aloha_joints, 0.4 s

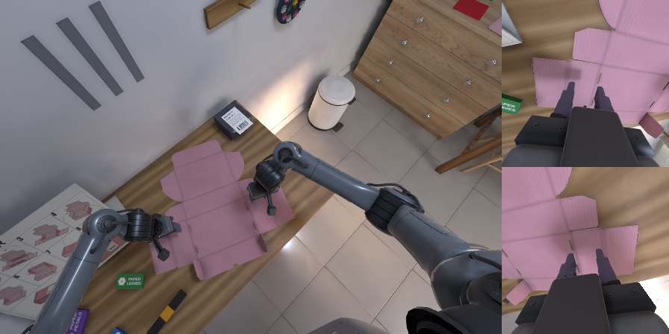R joints 22 24 -43 82 -75 -50 112, 400 -128 78, 0 15 -99, 0 -99 -15, 40. L joints 24 35 -47 85 -72 -40 111, 401 198 78, 0 -14 -99, 0 -99 14, 40. Torso joints 580. Base. Camera 212 -21 927, 34 -14 -93, -38 -93 0
[0.426, 0.609, -0.827, 1.489, -1.254, -0.692, 1.932, 0.43, 0.390, 0.418, -0.747, 1.440, -1.311, -0.864, 1.959, 0.43, 0.580, 0.000, 0.000, 0.000]

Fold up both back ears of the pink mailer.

[0.565, 0.485, -0.877, 1.118, -1.142, -0.659, 1.702, 0.43, 0.535, 0.338, -0.809, 1.088, -1.138, -0.798, 1.712, 0.43, 0.580, 0.000, 0.000, 0.000]
